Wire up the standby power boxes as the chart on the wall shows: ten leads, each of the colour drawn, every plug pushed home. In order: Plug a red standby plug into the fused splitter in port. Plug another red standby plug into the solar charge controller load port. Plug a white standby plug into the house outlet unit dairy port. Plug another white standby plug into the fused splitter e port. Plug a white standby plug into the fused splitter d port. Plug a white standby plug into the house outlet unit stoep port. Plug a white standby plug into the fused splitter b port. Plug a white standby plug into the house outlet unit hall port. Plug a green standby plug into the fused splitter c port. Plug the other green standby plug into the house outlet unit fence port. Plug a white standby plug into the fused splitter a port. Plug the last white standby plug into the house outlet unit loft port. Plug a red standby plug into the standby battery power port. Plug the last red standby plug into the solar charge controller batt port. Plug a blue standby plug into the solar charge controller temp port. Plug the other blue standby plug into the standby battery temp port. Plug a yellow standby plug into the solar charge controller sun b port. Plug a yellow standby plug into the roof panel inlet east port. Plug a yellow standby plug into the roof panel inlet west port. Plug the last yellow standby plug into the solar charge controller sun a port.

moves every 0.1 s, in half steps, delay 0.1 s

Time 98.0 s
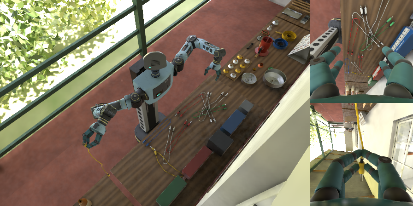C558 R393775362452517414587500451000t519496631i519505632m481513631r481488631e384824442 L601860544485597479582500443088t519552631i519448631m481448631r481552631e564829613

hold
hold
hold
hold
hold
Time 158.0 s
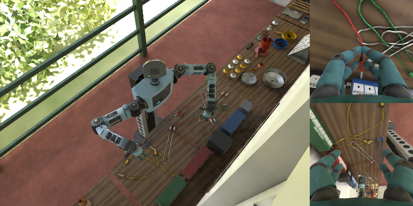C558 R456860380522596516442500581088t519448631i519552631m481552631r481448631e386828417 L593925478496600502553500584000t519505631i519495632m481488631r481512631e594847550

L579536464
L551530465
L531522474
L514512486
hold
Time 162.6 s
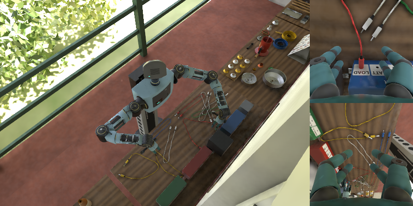C558 R481878396513598514431499573036t519476631i519528631m481526631r481473631e396829403 L614927466496600505569500572086t519551631i519449631m481448631r481551631e595850532

R613588600488468508500t500503500i500495500m500495500r500505500e647552411 L448416588496522498500
R602588609486468507500t500502499i500496499m500496499r500504499e656556427 L457404601492544496500
R590588620486468507500t500508497i500488496m500487496r500513496e665556444 L466394607488566493500
R580588627484468506500t500502499i500496499m500496499r500504499e670564466 L476388608486584493500
R574588631484468506500t500506498i500490497m500491497r500510497e677568487 L480384607483592492500
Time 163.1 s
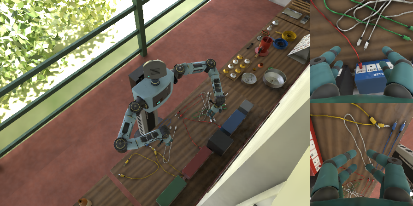C558 R502897416503600507417498556016t519484629i519516629m481515629r481484629e426839386 L606909483500600499586500552088t519552631i519448631m481448631r481552631e594841555

R570588633486468504500t500496502i500504502m500505502r500495502 L482384606481596496500
R568588633486470504500 L482384606480598499500
R566592631488472503500 L484384605479598502500
R560596626488478501500 L484384605479598505500
R547594606492484498500 L484382602480590506500e420488571
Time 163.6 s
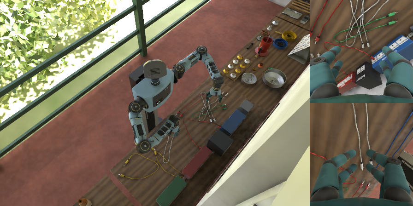C558 R517915442497600498407498537021t519481631i519518631m481518631r481481631e461853388 L603885504498599485599500487088t519552631i519448631m481448631r481552631e579831582

R533586581 L483384600483580507500e432500553
R520570554 L483396589487560506500
R510554532499498498500 L484412573492540506500
R504534517 L488434554
L492452539
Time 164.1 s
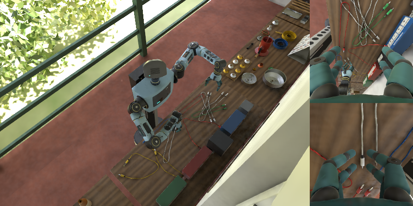C558 R523931456497600495405499532022t519480631i519519631m481519631r481481631e477864399 L601865522486597478584499445088t519552631i519448631m481448631r481552631e565830594

L494472523
hold
hold
hold
hold
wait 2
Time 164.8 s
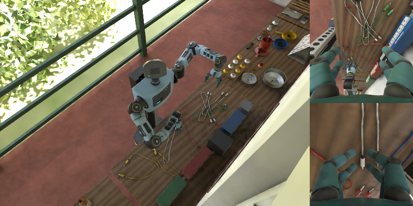C558 R523932456498600495405499532022t519480631i519519631m481519631r481481631e478865400 L600860526485596478582500443088t519552631i519448631m481448631r481552631e563830595

R494500499
L494498499
hold
hold
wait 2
R497508502
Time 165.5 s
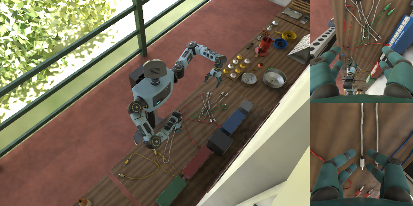C558 R523932456498600495405499532022t519480631i519519631m481519631r481481631e477865400 L600860526485596478582500443088t519552631i519448631m481448631r481552631e563830595

R498516504
R497526507502500499500
R497532507
R496532505
R497528502
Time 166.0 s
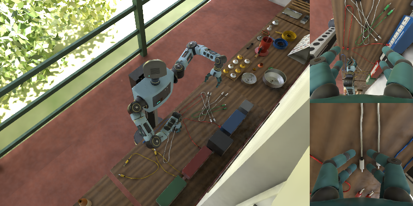C558 R523937457498600495405499532022t519480631i519519631m481519631r481481631e477866401 L600860526485596478582500443088t519552631i519448631m481448631r481552631e563830595

R498522501
R498514501
R497508499
hold
R497502499
hold
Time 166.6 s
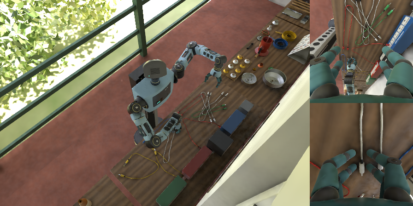C558 R523940457498600495405500532022t519480631i519519631m481519631r481481631e477868402 L600860526485596478582500443088t519552631i519448631m481448631r481552631e563830595

hold
Rt500505500i500495500m500496500r500504500
hold
R497500499t500505500i500495500
Rt500505500i500495500m500496500r500504500
Rt500505500i500495500m500496500r500504500
Rt500505500i500495500m500496500r500504500
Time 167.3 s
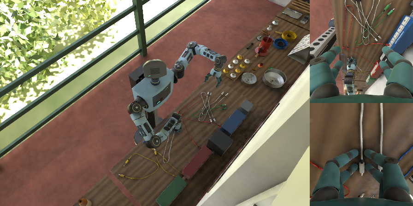C558 R523940457498600496405500532011t519487631i519513631m481515631r481484631e477868402 L600860526485596478582500443088t519552631i519448631m481448631r481552631e563830595

Rt500505500i500495500m500496500r500504500
Rt500505500i500495500m500496500r500504500
Rt500504500i500495500m500501500r500499500
Rt500505500i500495500r500499500
R497502499499500498500t500506500i500494500
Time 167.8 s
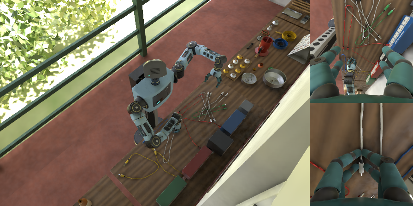C558 R523940457498600496405500532000t519493632i519508632m481512631r481487631e477868402 L600860526485596478582500443088t519552631i519448631m481448631r481552631e563830595

Rt500507499i500493499
Rt500509495i500486493m500489496r500511496
Rt500516490i500476486m500478490r500522490
Rt500521487i500469480m500472485r500528485 L497498499
hold
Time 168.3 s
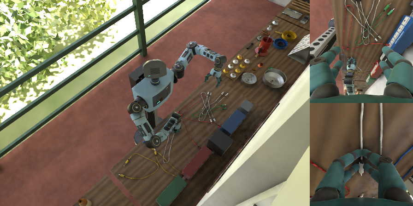C558 R523940457499600495405500532000t519495632i519506632m481511630r481489630e477868402 L600860526485596478582500443088t519552631i519448631m481448631r481552631e563830595

hold
Rr500526486
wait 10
R498486501
R500466500
R507436500
R517410500500502500500
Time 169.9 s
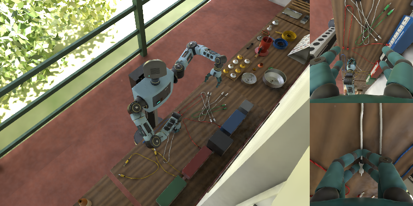C558 R523938457499600495405500532000t519496631i519506632m481510630r481489631e477867401 L600860526485596478582500443088t519552631i519448631m481448631r481552631e563830595

R533384499500508500500
R550366500500514500500
R560356500500526500500
R565352497500536500500t500519489e557440513
R559354487501548502500e552420506
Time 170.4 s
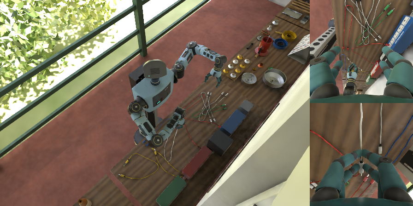C558 R530916457499600495408501539000t519496631i519506632m481510630r481489631e483859400 L600860526485596478582500443088t519552631i519448631m481448631r481552631e563830595

R544364468501558502500e532406490
R503412436500564500500e484420462
R460464404500568500500e430456439
R425510382500568500500
R410532373500568500500
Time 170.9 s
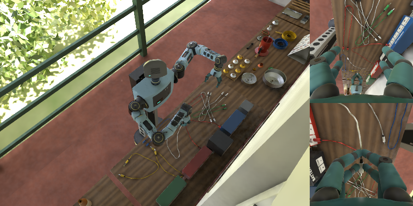C558 R536894449497600496430500571000t519496631i519506632m481510630r481489631e485845396 L600860526485596478582500443088t519552631i519448631m481448631r481552631e563830595

R404544372501568502500
R402548373499570503500
R401548374499570503500
R401548374498570501500
R401548374498568501500
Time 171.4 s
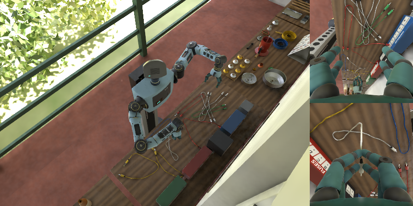C558 R518901423496600499471500596000t519496631i519506632m481510630r481489631e455847384 L600860526485596478582500443088t519552631i519448631m481448631r481552631e562830595

R401548371498568501500
R401546371499568503500
R402546373498568501500
R402546373498568501500
R402546373498568501500
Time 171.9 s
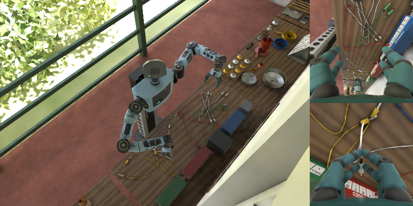C558 R499911397495600502519499598000t519496631i519506632m481510630r481489631e426844386 L600860526485596478582500443088t519552631i519448631m481448631r481552631e563830595

R402546373498564501500
R407546372498558501500
R425548367498548501500
R452550364498538501500
R498548371497526499500
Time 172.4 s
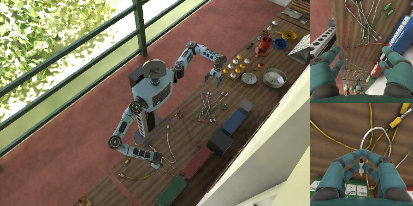C558 R480921371496600504559499581000t519496631i519506632m481510630r481489631e414841391 L600860526485596478582500443088t519552631i519448631m481448631r481552631e563830595

R540546387497516499500
R561538411497508499500
R565528432e594530478
R551518454
R538510470
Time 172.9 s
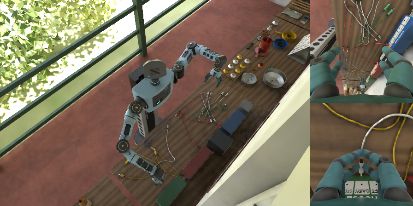C558 R485930348496600505569499573000t519496631i519506632m481510630r481489631e428848387 L600860526485596479582500443088t519552631i519448631m481448631r481552631e563830595

R523506484
hold
R504500499
hold
hold
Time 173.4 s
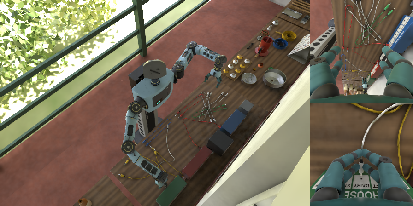C558 R490932344496600504569500573000t519496631i519506632m481510630r481489631e435850386 L600860526485596478582500443088t519552631i519448631m481448631r481552631e563830595

hold
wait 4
R503498498502500503500
R506496494505500504500
R507496493505500504500
R506496494502500503500
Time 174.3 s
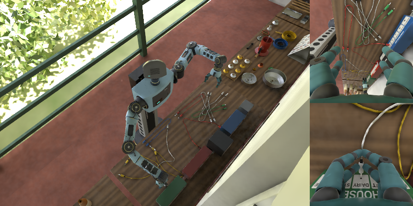C558 R490932344495600505568500573000t519496631i519506632m481510630r481489631e437850385 L600860526485596478582500443088t519552631i519448631m481448631r481552631e563830595

R506498494
R506498494
R506498494
R507498496
hold
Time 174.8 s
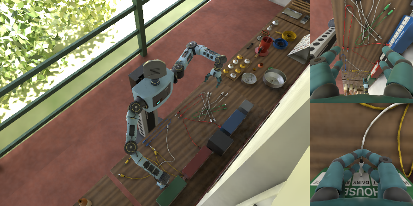C558 R492931342493600506568500573000t519496631i519506632m481510630r481489631e440851385 L600860526485596478582500443088t519552631i519448631m481448631r481552631e563830595

hold
hold
R502500496
R506500494
R507498493
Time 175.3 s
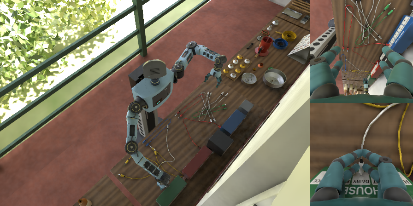C558 R492932342493600506568500573000t519496631i519506632m481510630r481489631e441851385 L600860526485596478582500443088t519552631i519448631m481448631r481552631e563830595

R507498493
hold
hold
hold
R502500499i500471481m500475486
Rt500512493i500479487m500482491r500519490
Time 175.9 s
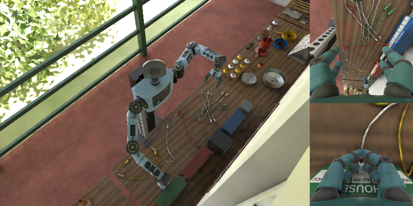C558 R493931341493600506568500573000t519496631i519506632m481510630r481489631e443851385 L600860526485596478582500443088t519552631i519448631m481448631r481552631e563830595

R500500500t500498498i500496496m500495498r500506497
R500500500t500489500i500508499m500505501r500496500
R497506502494502492500t500489500i500510499m500506500r500495500
R496510505488504486500i500509500m500506500
R493508507488504486500
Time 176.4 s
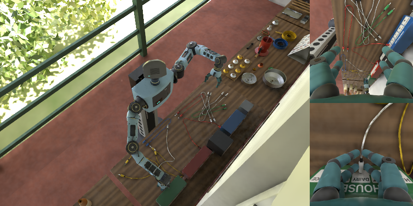C558 R494932341494600505569500573007t519487631i519511631m481513631r481486631e442851385 L600860526485596478582500443088t519552631i519448631m481448631r481552631e563830595

Rm500501500
hold
hold
R500500500r500501500
hold
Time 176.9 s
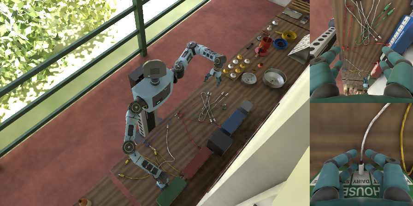C558 R493933341500600500570500572016t519484631i519516631m481516631r481483631e437851386 L600860526485596478582500443088t519552631i519448631m481448631r481552631e563830595

Rt500504500i500496500m500496500r500505500
hold
Rt500504500i500496500r500505500
Rt500504500i500496500m500496500r500500501
Rt500504500i500496500m500501500r500499500
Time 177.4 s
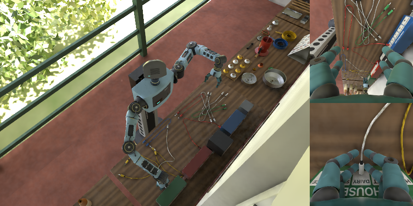C558 R493933341500600500570500572009t519488631i519512631m481514631r481487631e437851386 L600860526485596478582500443088t519552631i519448631m481448631r481552631e563830595

Rt500504500i500496500m500501500
Rt500504500i500496500r500500499
Rt500505500i500495500
Rt500505500i500495500
Rt500506499i500493499
Rt500507497i500491496m500493498r500507498
Rt500516492i500477488m500480491r500521491
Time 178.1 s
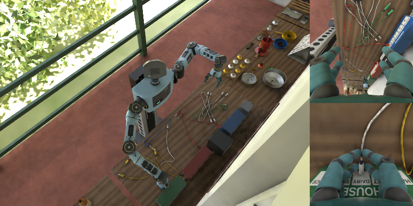C558 R493933341500600500570500572001t518492633i519509633m481514631r481486631e437851386 L600860526485596478582500443088t519552631i519448631m481448631r481552631e563830595

Rt500524486i500467478m500470483r500531483
Rt500526484i500464475m500468480r500532480
hold
Rt500525484
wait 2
R503498498
R506498494
R511498491
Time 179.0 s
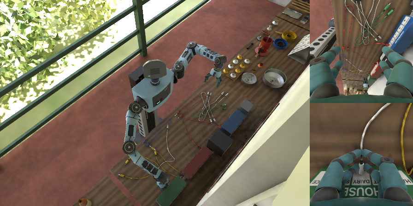C558 R493933341500600500570500572000t518493632i519508632m481511630r481489630e437851386 L600860526485596478582500443088t519552631i519448631m481448631r481552631e563830595

R514498488
R515498487
R514498486
hold
hold
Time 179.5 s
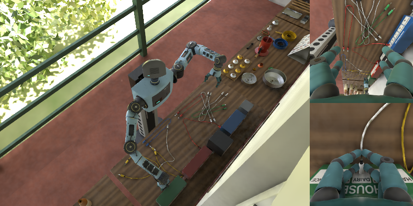C558 R494933340500600501570500572000t518493632i519508632m481511630r481489630e439852386 L599860526485596478582500443088t519552631i519448631m481448631r481552631e563830595

hold
hold
hold
R503500498i500465476m500469481
R501500502t500516490i500475484m500477487r500523487
R499500503t500500497i500495495m500494497r500506497
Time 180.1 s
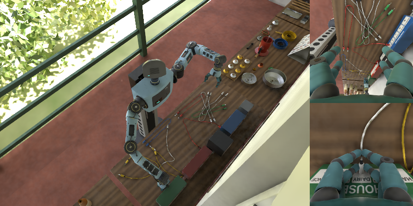C558 R494933340500600501570500572000t518493632i519508632m481511630r481489630e440852386 L599860526485596478582500443088t519552631i519448631m481448631r481552631e563830595

R501496502t500489499i500510499m500507500r500493500
R499486503t500488500i500512500m500509501r500492501
R494470506t500488501i500514501m500509501r500492501
R477450523t500496501i500506501m500505501
R461438546m500501500r500499500
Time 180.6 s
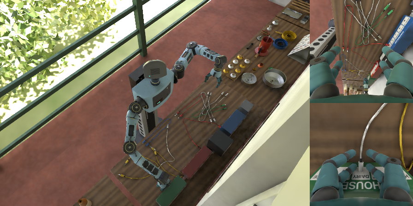C558 R494930340500600500570500572024t518480631i519520631m481519631r481481631e438851385 L600860526485596479582500443088t519552631i519448631m481448631r481552631e563830595

R458446584500490500500t500501500i500499500
R466462622503476501500
R488480650503450501500
R508490663504428502500
R522496669502406503500e486494504
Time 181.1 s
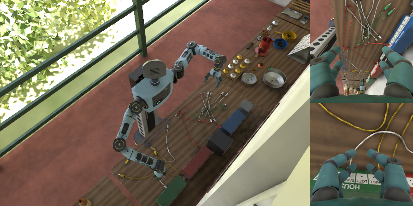C558 R488922357500600499561500579023t518480631i519520631m481520631r481480631e422844388 L600860526485596478582500443088t519552631i519448631m481448631r481552631e563830595

R527500670502392503500e502500499
R527500670502384503500
R527500670504382502500
R527500670502380503500
R527500670502380503500
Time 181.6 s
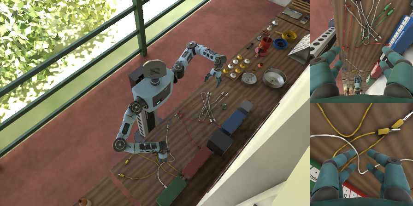C558 R494922394498600499485501599023t518480631i519520631m481520631r481480631e421845388 L600860526485596479582500443088t519552631i519448631m481448631r481552631e563830595

R529498669502380503500
R529498669501380502500e601538490
R528498667501382502500e621542498
R528500667498386501500
R527504665498398501500
